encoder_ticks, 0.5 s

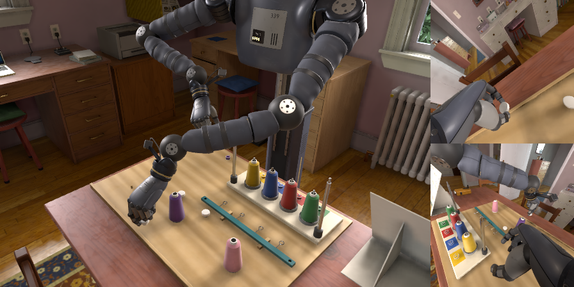R joints 48 58 -99 136 7 -40 91, 300 -56 185, -18 46 -87, 92 40 1, 33, tips 16 14 125, 15 79 126, 7 44 74, -10 40 66, -21 39 60. L joints 52 1 -69 47 21 -50 50, 665 -11 89, 0 0 -100, -99 11 0, 8, tips 15 -33 124, 16 -68 125, 7 -43 65, -10 -41 57, -21 -41 52. Torso joints 817. Base. Camera 1048 582 746, -65 -56 -52, -65 76 -1
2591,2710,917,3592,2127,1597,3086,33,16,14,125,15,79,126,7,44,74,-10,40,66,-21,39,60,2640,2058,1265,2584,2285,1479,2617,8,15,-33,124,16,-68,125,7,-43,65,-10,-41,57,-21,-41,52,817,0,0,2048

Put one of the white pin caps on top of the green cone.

2581,2706,918,3580,2116,1606,3089,33,16,14,125,16,79,126,7,44,74,-10,40,65,-21,39,60,2637,2050,1263,2565,2283,1494,2617,0,16,-45,121,17,-55,122,7,-44,63,-10,-42,56,-22,-42,51,870,0,0,2048
